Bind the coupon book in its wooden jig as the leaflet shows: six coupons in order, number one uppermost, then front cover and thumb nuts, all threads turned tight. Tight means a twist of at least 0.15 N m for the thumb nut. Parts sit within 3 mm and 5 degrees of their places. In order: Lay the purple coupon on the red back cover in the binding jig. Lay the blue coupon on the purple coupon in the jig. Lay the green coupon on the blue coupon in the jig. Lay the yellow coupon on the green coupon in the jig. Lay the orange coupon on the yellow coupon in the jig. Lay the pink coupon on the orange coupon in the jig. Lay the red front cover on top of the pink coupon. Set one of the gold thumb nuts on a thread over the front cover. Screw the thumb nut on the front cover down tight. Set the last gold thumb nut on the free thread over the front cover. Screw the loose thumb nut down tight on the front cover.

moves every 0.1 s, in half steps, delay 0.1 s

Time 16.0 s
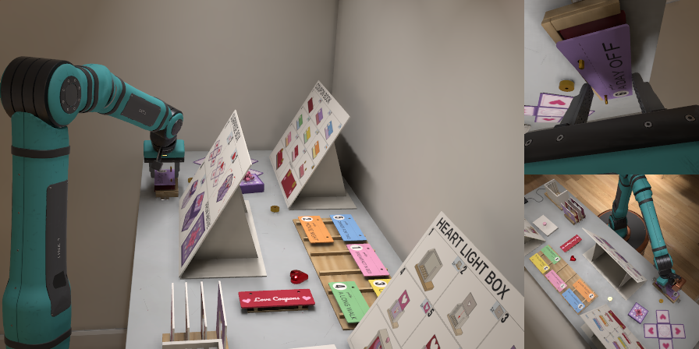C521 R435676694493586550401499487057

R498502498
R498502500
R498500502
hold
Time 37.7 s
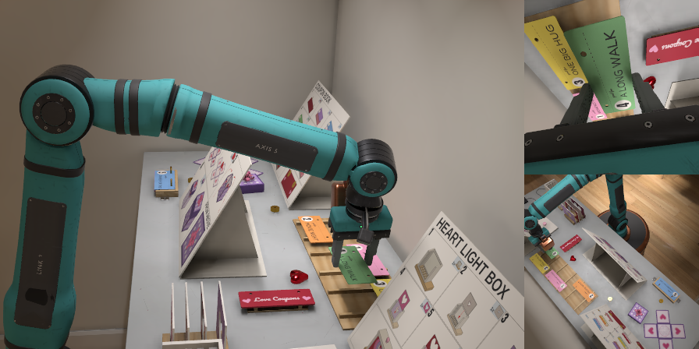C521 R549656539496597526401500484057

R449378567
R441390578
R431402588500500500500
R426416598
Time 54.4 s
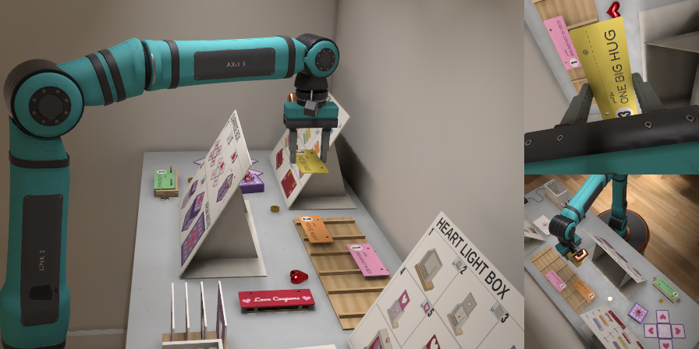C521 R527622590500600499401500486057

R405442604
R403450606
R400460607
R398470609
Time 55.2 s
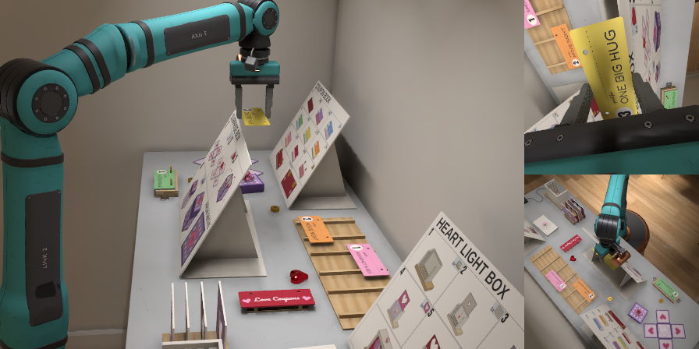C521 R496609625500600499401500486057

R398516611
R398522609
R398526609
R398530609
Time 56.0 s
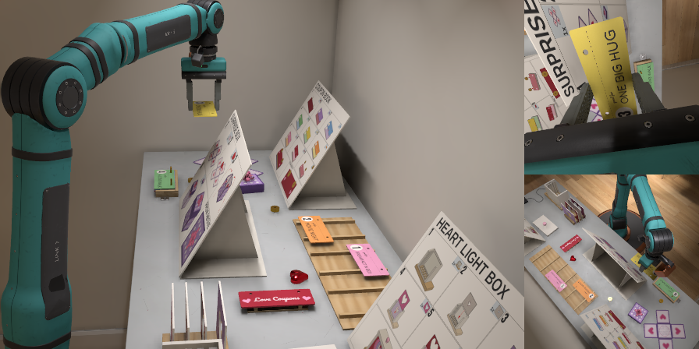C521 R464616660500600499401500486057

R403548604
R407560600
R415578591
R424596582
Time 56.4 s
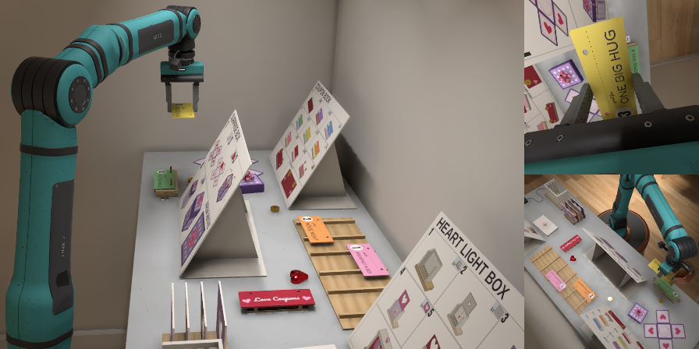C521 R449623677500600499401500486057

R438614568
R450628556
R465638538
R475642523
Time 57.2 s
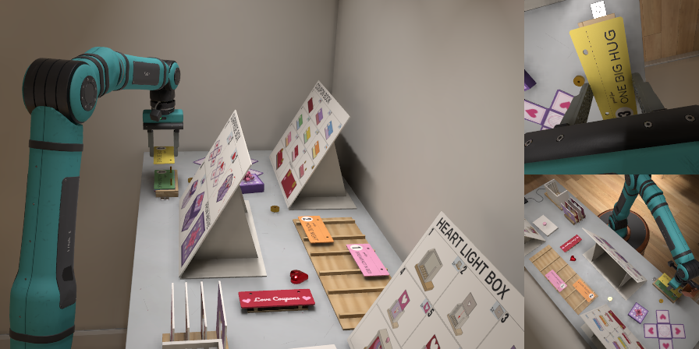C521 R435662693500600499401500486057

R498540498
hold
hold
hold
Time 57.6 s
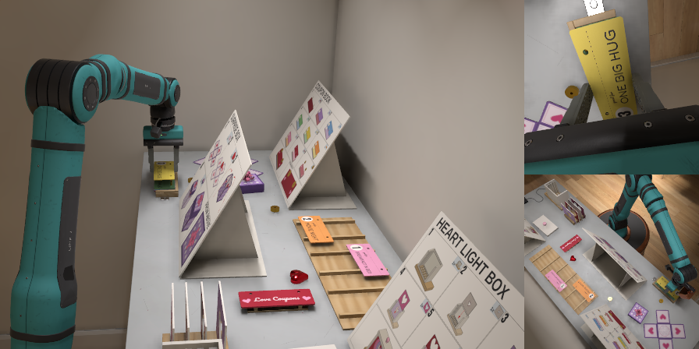C521 R435672693500600500401500486057

hold
hold
hold
R501496494
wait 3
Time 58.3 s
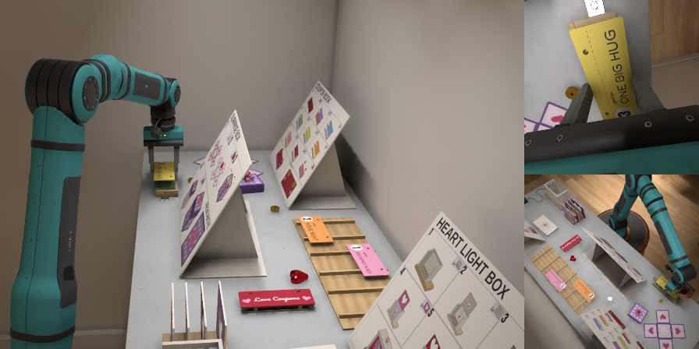C521 R435672692500600500401500486057

hold
R498498498
hold
R498502498
R498506498
R498510498
R498510500
R498510500
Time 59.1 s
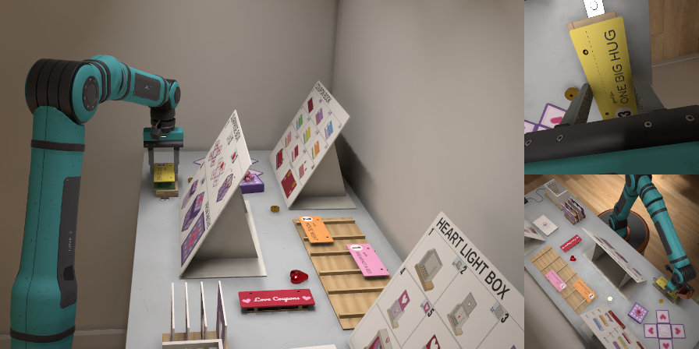C521 R435673692500600500401500486057

R500510498
R500512498
R500512498
R498508498
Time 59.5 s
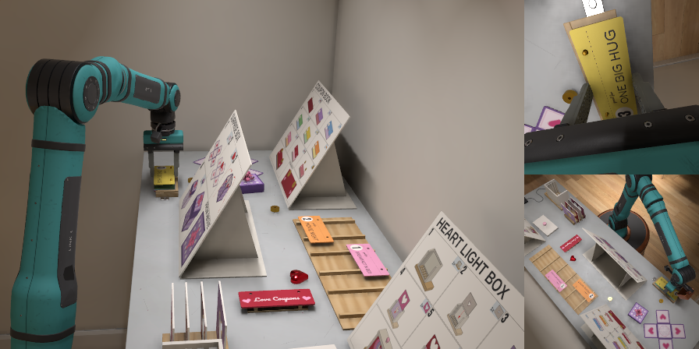C521 R435675692500600500401500486057

R498504498
R498500498502500500515
hold
hold
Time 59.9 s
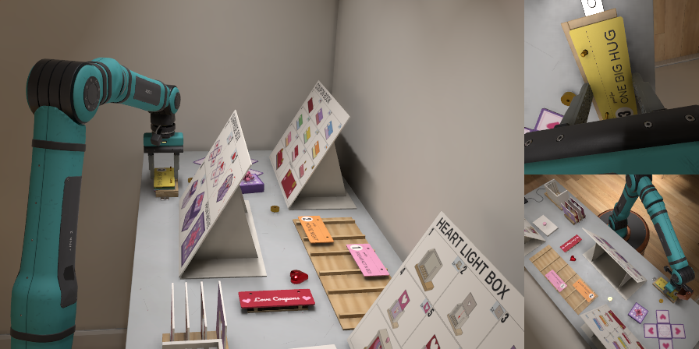C521 R435677692500600500401500486064

hold
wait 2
R498472498
R500444498
R506406497
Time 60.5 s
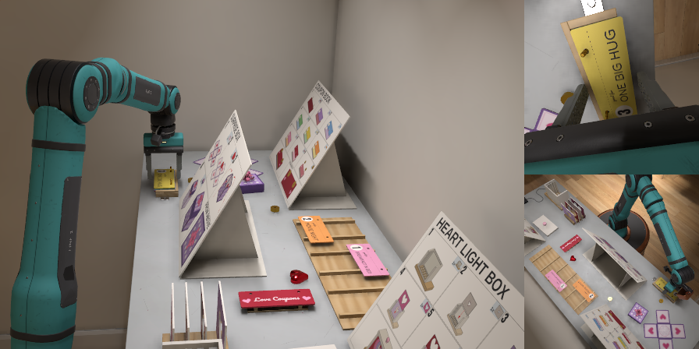C521 R435677692500600500401500486072

R514380498
R531368498
R547368498
R573382498
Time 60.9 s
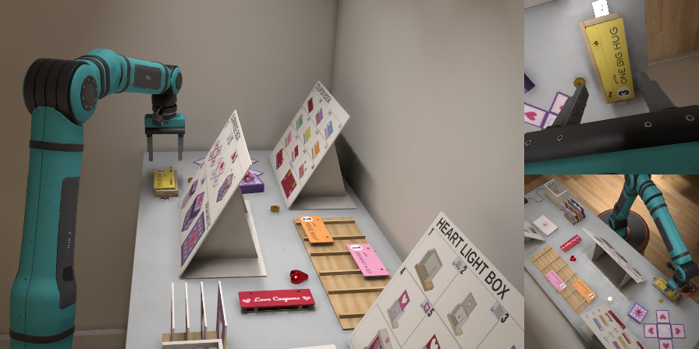C521 R437660692500600501401500486072

R595398497502500500500
R615422498
R630444498504500501500
R640468497504500501500
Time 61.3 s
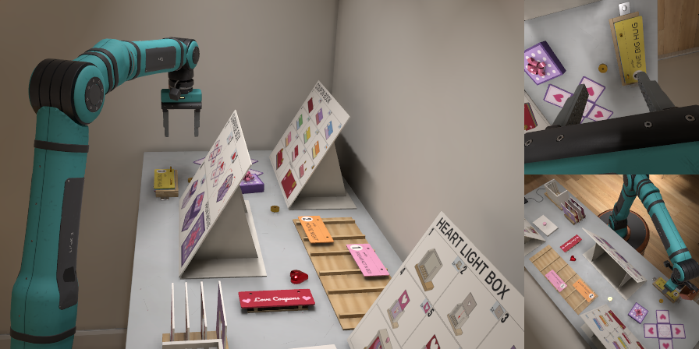C521 R450643693499600501401499486072

R644484498
R644496496504500499500
R644500494504500499503
R641502485
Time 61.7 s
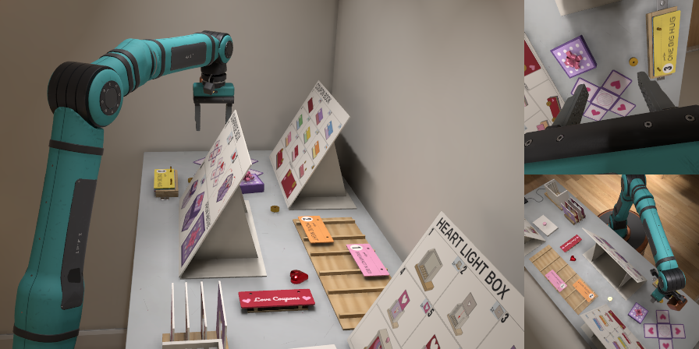C521 R473639693498600503401499486072

R641504475504500499500
R637504459504500499500
R631504444504500499500
R621504426504498501500
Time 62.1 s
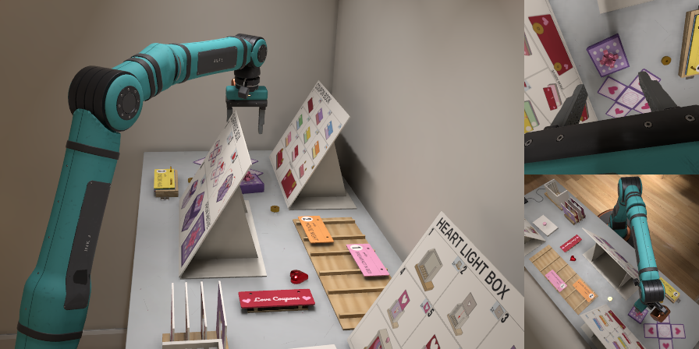C521 R496640690499600506401499486075

R611504413504498501500
R599506397504498501500
R586504385504500499500
R571502375504500499500
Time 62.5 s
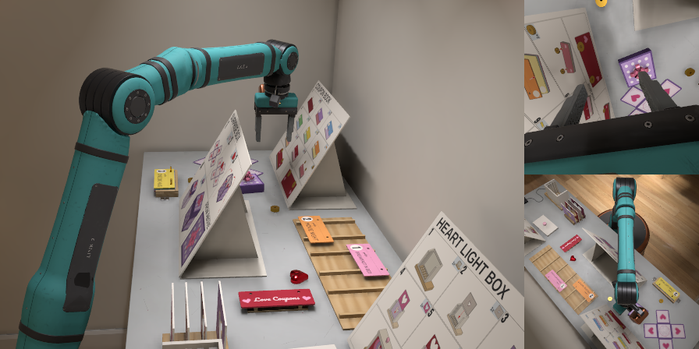C521 R515642677498600508401499485075

R560502369504500499500
R554504365
R551506362504500499500
R549512362
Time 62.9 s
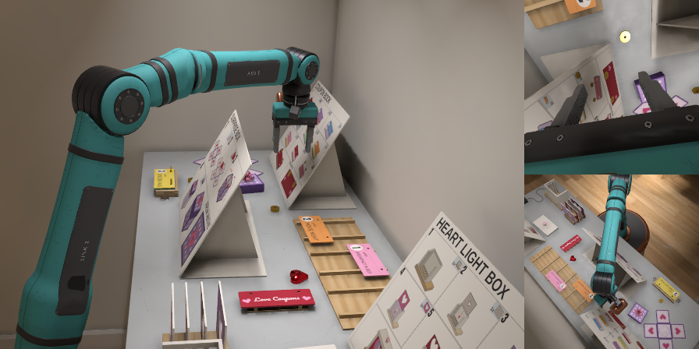C521 R525643657498599510401499485075

R547520363504500501500
R544534369
R541550377502500500500
R534570394
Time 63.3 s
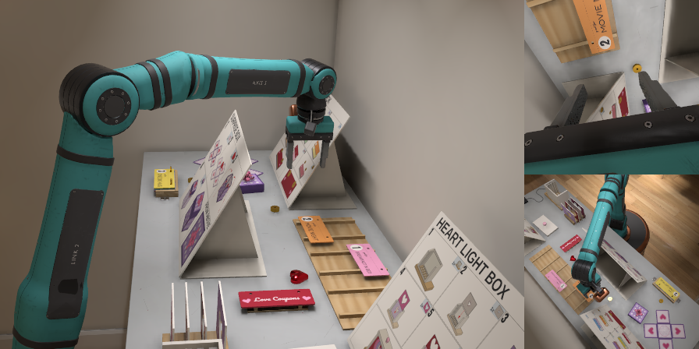C521 R533646636498599513401500485075

R527586415
R519586444500500500500
R509570469
R502542486
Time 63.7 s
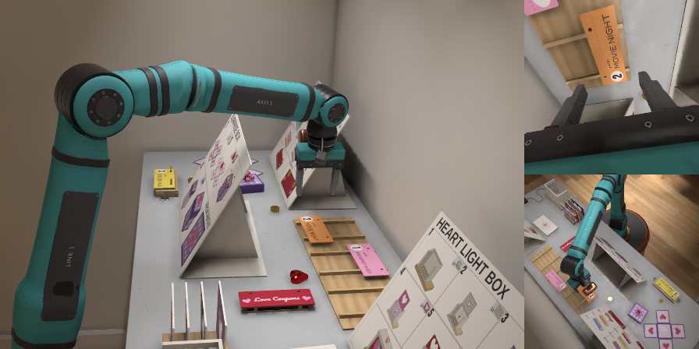C521 R538659621498599514401500485075

hold
R498506498
hold
hold
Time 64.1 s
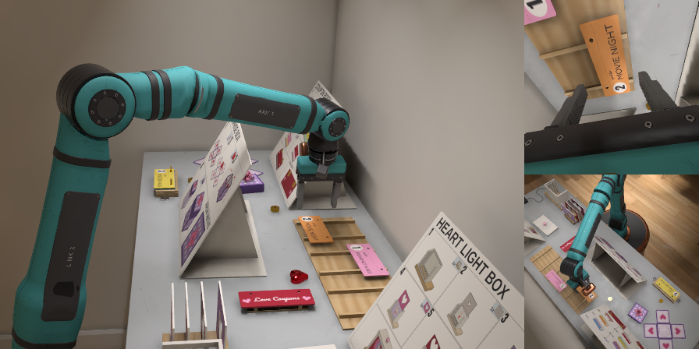C521 R539664619498599514401500485075

hold
R498520500
R500544500
R500568502
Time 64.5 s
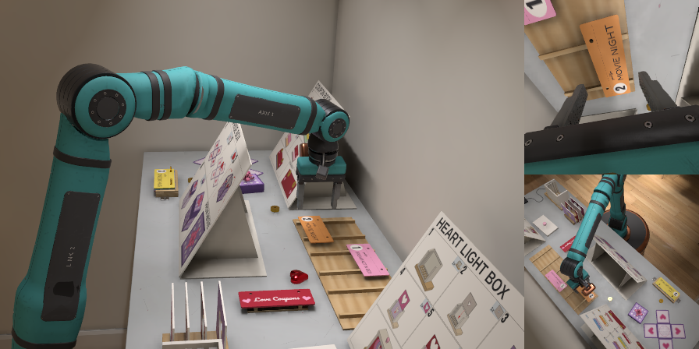C521 R539666619498599513401500485075

R500574502
R498566500
R498548500
R498528498
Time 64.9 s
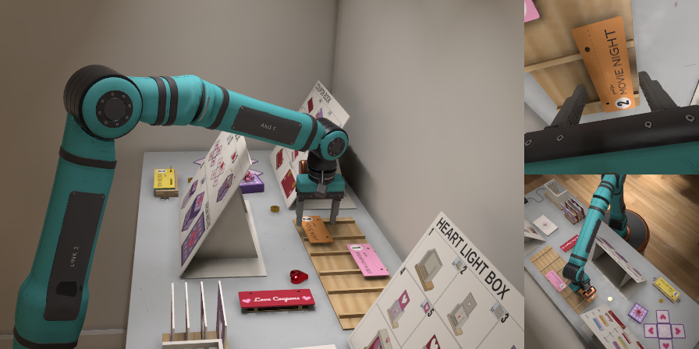C521 R539677620497599513401499485075

hold
hold
hold
R498498498500500498470
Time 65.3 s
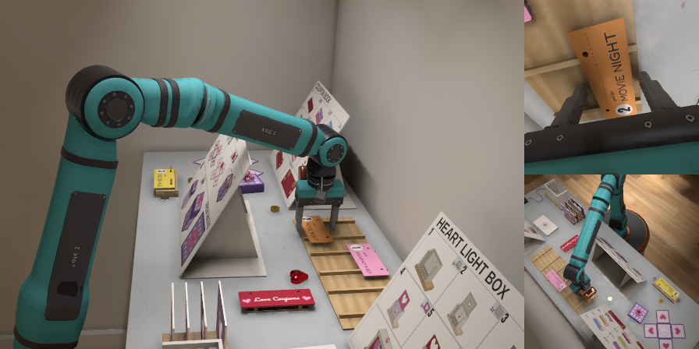C521 R539680620498599513401500485075

hold
hold
hold
R498494500
R498478500
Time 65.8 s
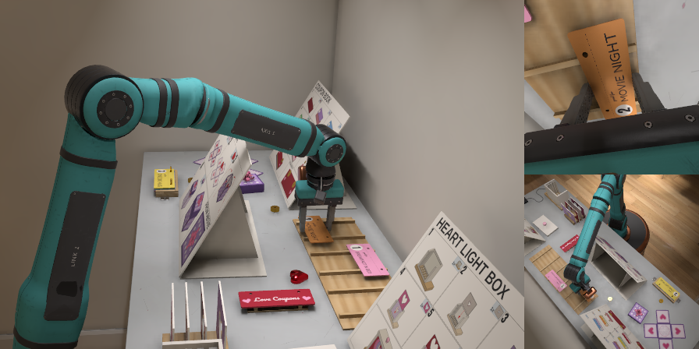C521 R539680620498599513401500485057

R498456500
R498422500
R496394501
R489370504
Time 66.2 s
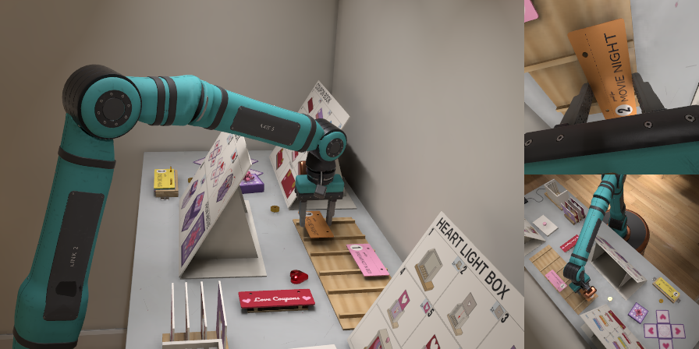C521 R539675620498599513401500485057

R482362509
R471358518
R460360524
R446366534
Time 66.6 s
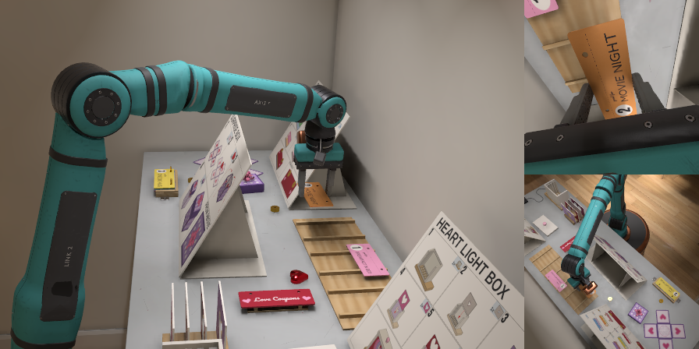C521 R537654621499599514401501485057

R437374541
R426384550
R417392554
R408402561
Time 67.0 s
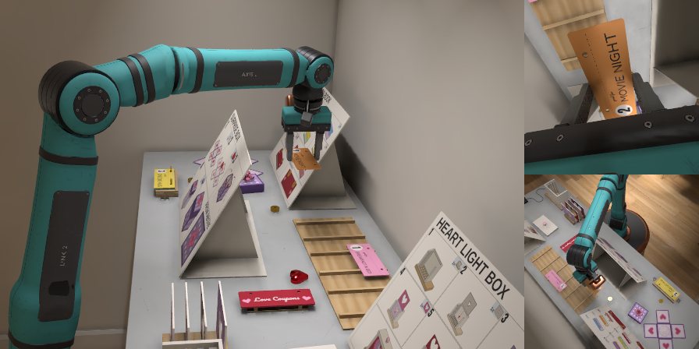C521 R528634628499599513401501485057

R403410566502500502500
R397420569
R394426571
R390438573
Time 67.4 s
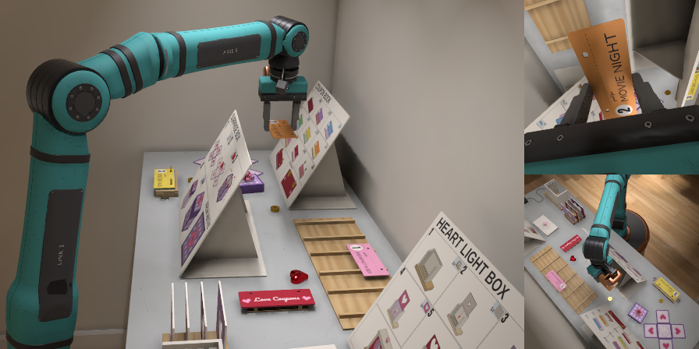C521 R513619638498599513401500485057

R386448576
R381464577
R379476579
R379494579
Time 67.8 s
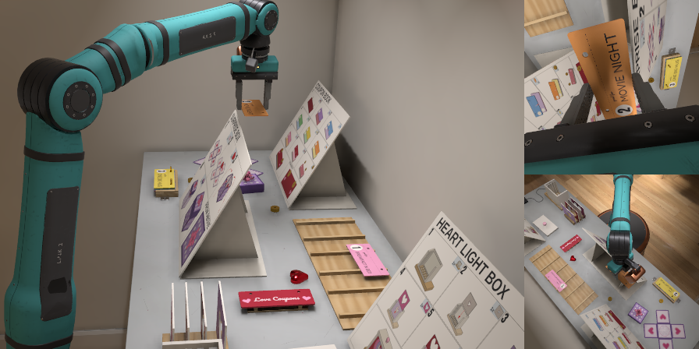C521 R495610651498599513401500485057

R381510581
R383528580
R383542578
R388554574500502500500
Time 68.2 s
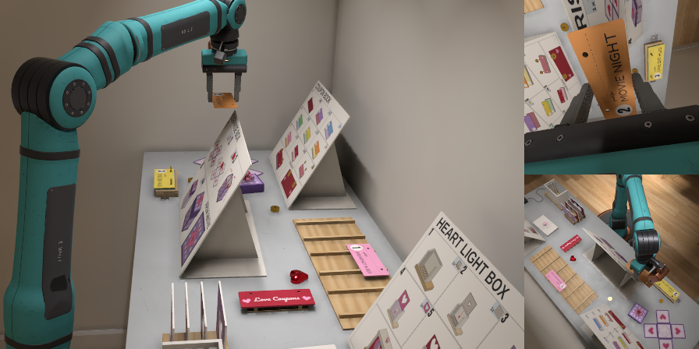C521 R476611664498599513401500485057

R390564573
R395574569
R400582567
R407592562
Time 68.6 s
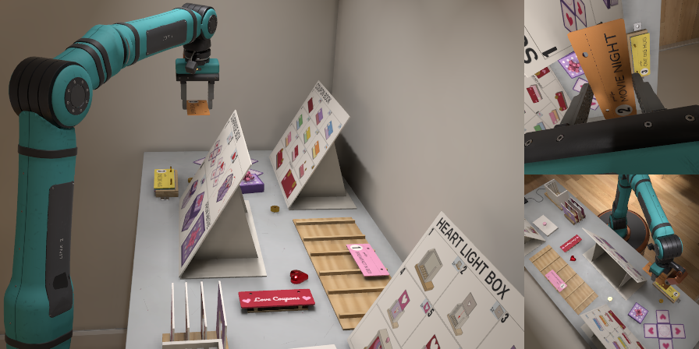C521 R459620676499599513401501486057

R413600557
R422610550
R431618543
R444628537
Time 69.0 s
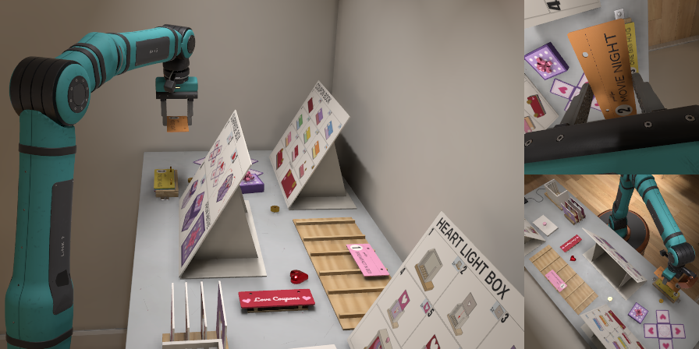C521 R444636686499599513401500486057

R456632528
R469628518
R478620511
R487596504502500500500
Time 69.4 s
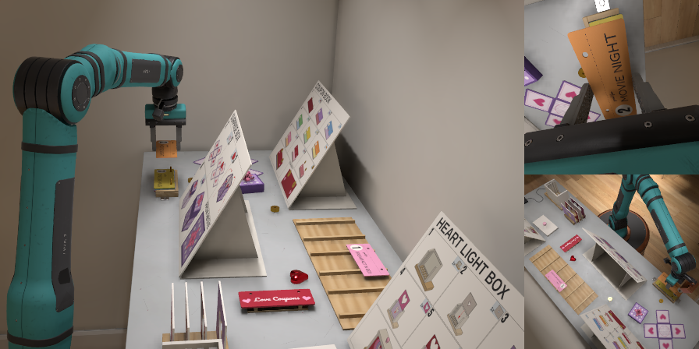C521 R436657692498599513401500486057

R494570501
R498538498
hold
hold
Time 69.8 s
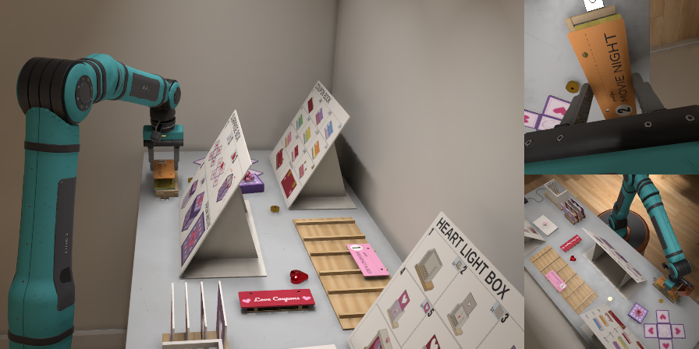C521 R435671693498599514401500486057

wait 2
R498498498
R499500496
R499502496
R501506496
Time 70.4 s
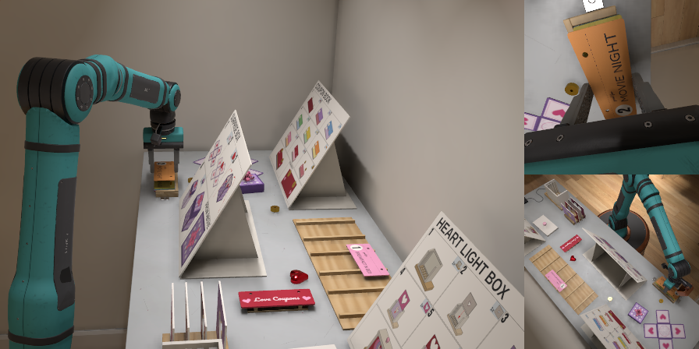C521 R435672692498599514401500486057

R500508498
R500510498
R498510498
R498508498
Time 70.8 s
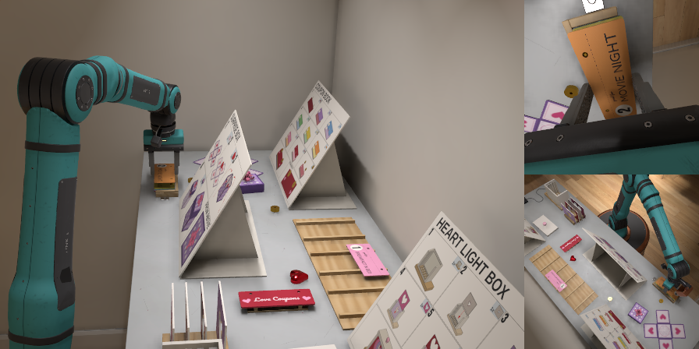C521 R435674692498599514401500486057

R498508498
R498510498
hold
R500504498
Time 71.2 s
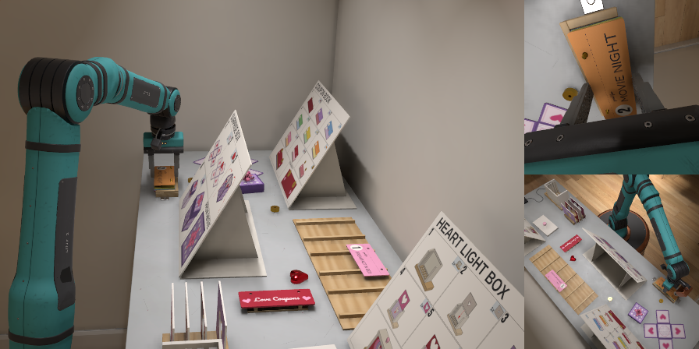C521 R435676692498599514401500486057

R500500498500500500515
hold
hold
hold
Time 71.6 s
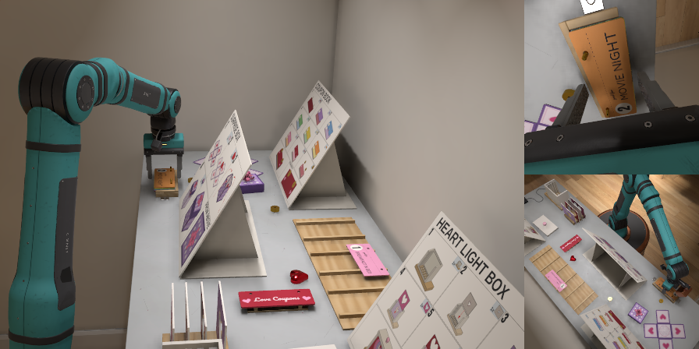C521 R435676692498599514401500486072

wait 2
R498470498
R498442498
R498402498
R501376496
R503360492
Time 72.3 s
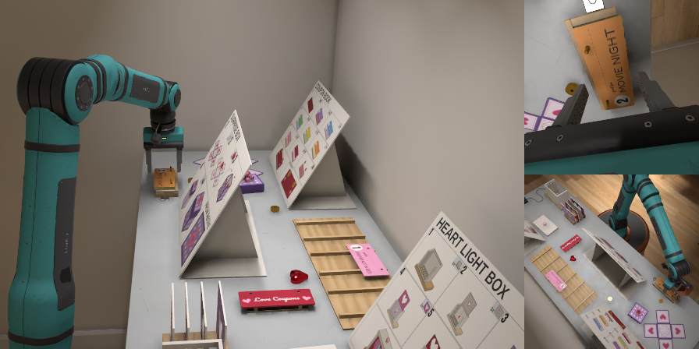C521 R435669692498599514401500486072

R510352487
R519354480502500500500
R532358472504500501500
R546366458506500501500
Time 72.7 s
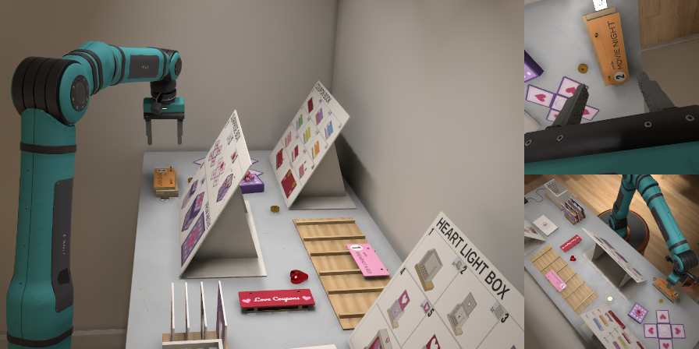C521 R436647691498599514401500486072

R560376446506500501500
R574392434508500501500
R583406425508500501500
R592424416510500501500
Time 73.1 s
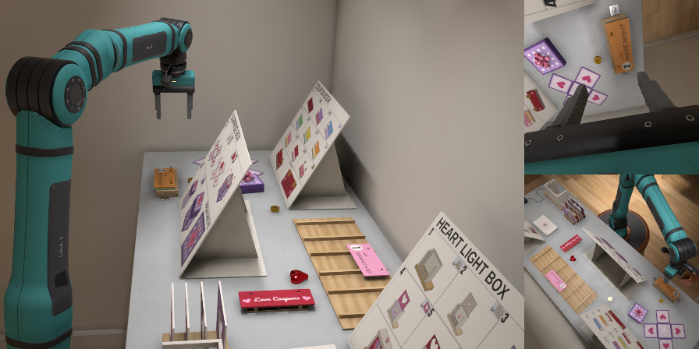C521 R445627684497598517401500486072

R599436411510500501500
R604448409510500499500
R606456408510500499500
R606460406512500500500
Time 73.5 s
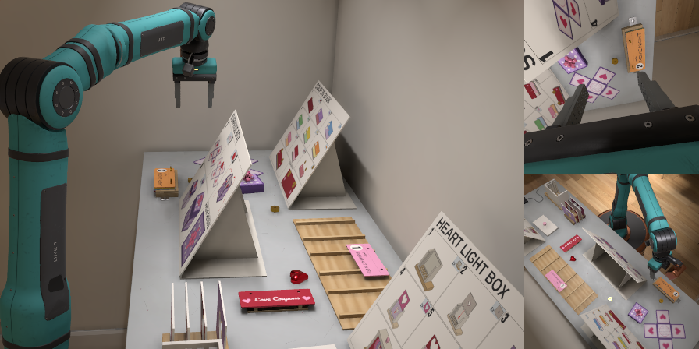C521 R461616670496597523401499486072

R608462404512500502503
R608466404512500502500
R608472404510500501500
R609482404510500499500
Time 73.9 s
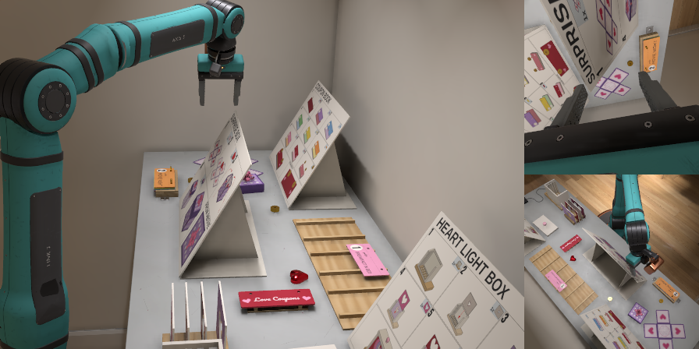C521 R478610656495595529401499486075

R609492402510500499500
R609504402510500499500
R609514403510500499500
R609526405510500501500
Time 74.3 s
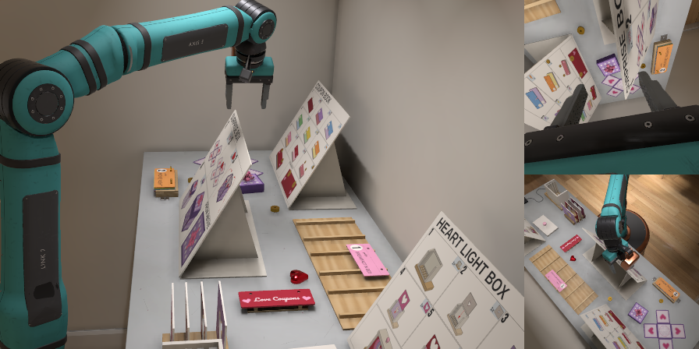C521 R496608641495593535401500486075

R607536406512500502500
R604548410510500501500
R600558412510500499500
R598566413510500499500
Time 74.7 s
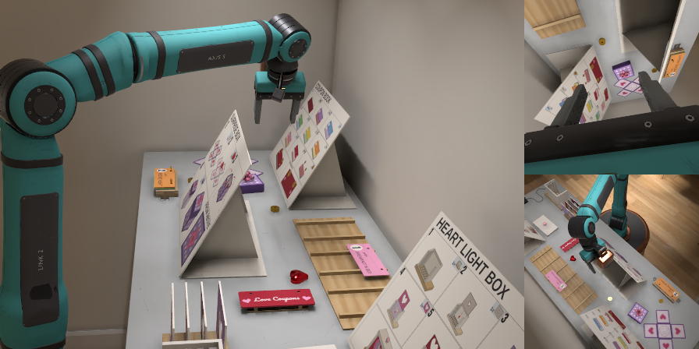C521 R513613626493591541401499485075

R595570415510500499500
R594572415510500501500
R593574417508500501500
R593574417508500501500
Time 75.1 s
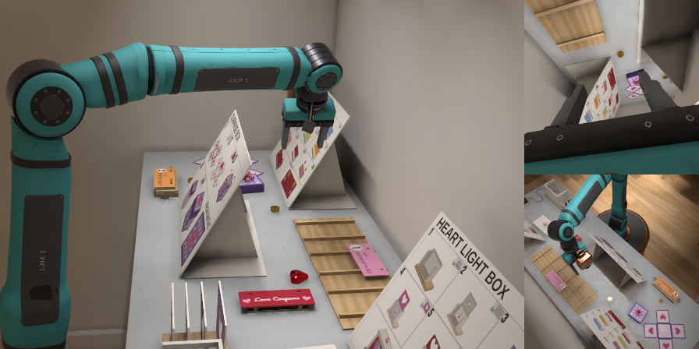C521 R529625612493588547401500485075

R593574417508500501500
R594574417508500499500
R591578419510500502500
R589582421510500500500
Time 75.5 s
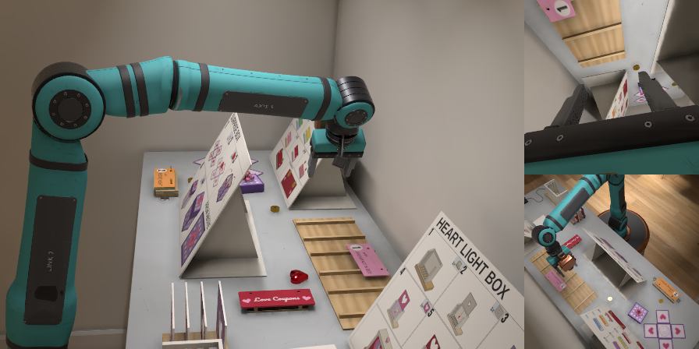C521 R544637599492586551401500485075

R587586424508502501500
R580590429508500501500
R570592438506500501500
R549584455
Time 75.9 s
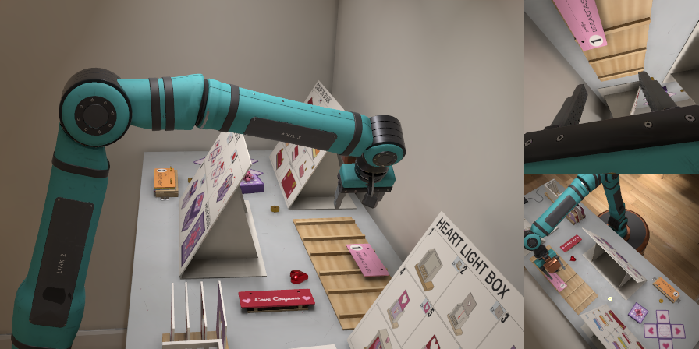C521 R559651587491583556401500485075

R531568472
R512542488
hold
hold
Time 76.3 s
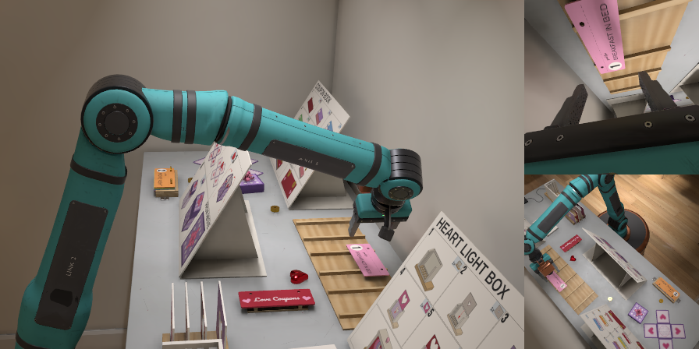C521 R566663581491581557401500485075

R498498500
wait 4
R497498504
hold
hold
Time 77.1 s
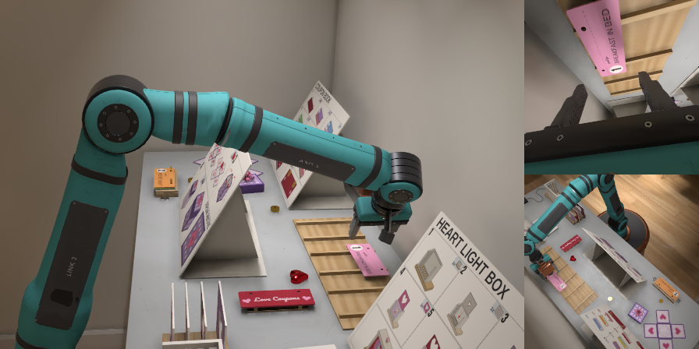C521 R566664581491582557401500485075

hold
hold
R497520506502500500500
R497542510
R496564514
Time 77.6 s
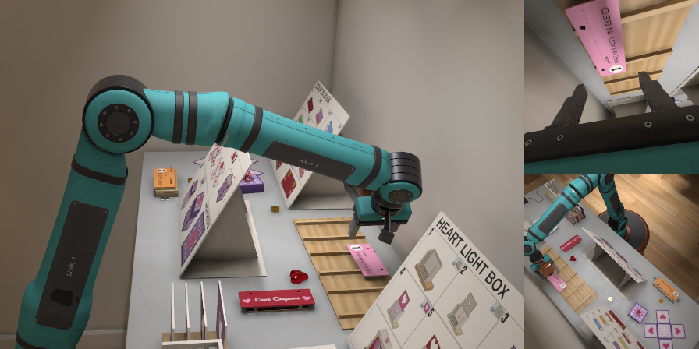C521 R566664581491582557401500485075

R496570512
R497562508
R497548504
R498528502
